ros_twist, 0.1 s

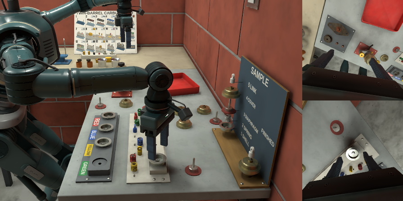R 400 -566 66, 2 1 -100, -71 -71 -2, 63. L 466 120 205, 0 0 -100, 0 -100 0, 110. Base. Camera 186 -1189 504, 27 87 -41, 96 -29 0

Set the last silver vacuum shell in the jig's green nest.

right_twist: {linear: {x: -0.004, y: -0.002, z: -0.070}, angular: {x: 0.00, y: 0.00, z: 0.00}}
right_gripper: {position: 0.063}
left_twist: {linear: {x: 0.000, y: 0.000, z: 0.000}, angular: {x: 0.00, y: 0.00, z: 0.00}}
left_gripper: {position: 0.110}
cmd_vel: {linear: {x: 0.000, y: 0.000}, angular: {z: 0.00}}
